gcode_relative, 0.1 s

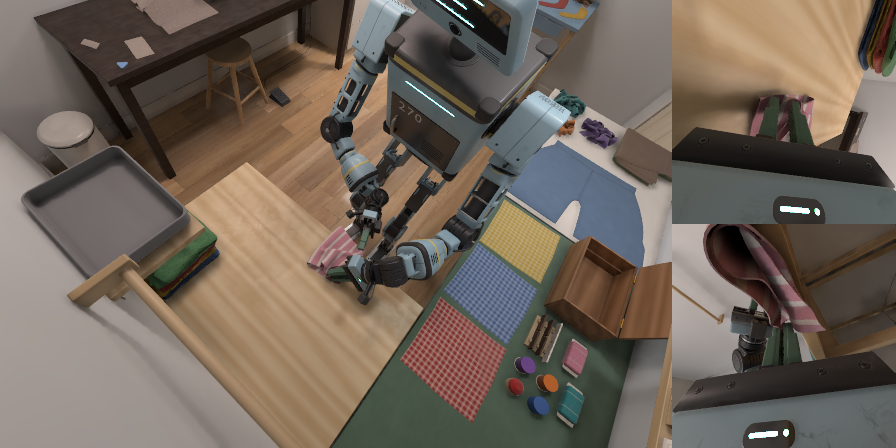R 430 114 776, 90 44 0, -10 20 -98, 3. L 573 120 787, 39 -60 -69, 8 -73 68, 15. Base. Camera 879 252 1709, -42 -24 -87, -70 70 14

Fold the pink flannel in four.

T1 G91 G1 X0.0 Y0.0 Z0.0 A0.0 B0.0 C0.0 S1.0
T2 G91 G1 X-0.1 Y3.2 Z1.1
